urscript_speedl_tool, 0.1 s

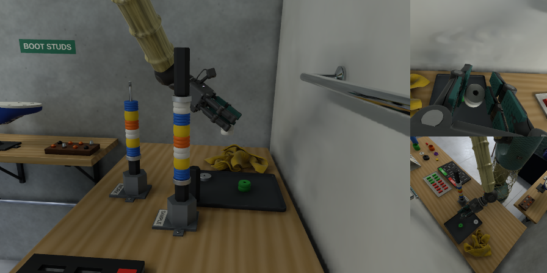R 74 177 796, 78 55 -31, -37 0 -93, 36. Base. Camera 404, 1 28 96, 100 -2 0

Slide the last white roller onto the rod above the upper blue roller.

speedl(in_tool([0.060, 0.086, -0.214, 0.00, 0.00, 0.00]), a=5)
rq_move(195)
set_base([0.000, 0.000, 0.00])
